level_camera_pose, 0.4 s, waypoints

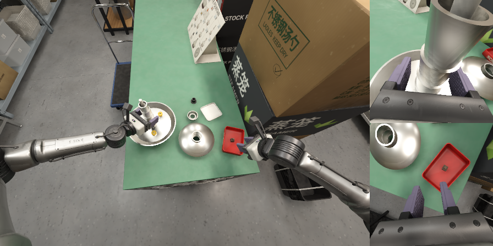R 245 554 167, -28 88 38, 81 0 59, 33. L -164 568 313, 59 33 74, 78 0 -63, 72. Base. Camera 716, 0 90 43, 100 0 0
R561639292472588538581500559033 L459642328559533574578500437072 B500500500

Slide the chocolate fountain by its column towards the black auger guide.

L459642328559533574578500437032
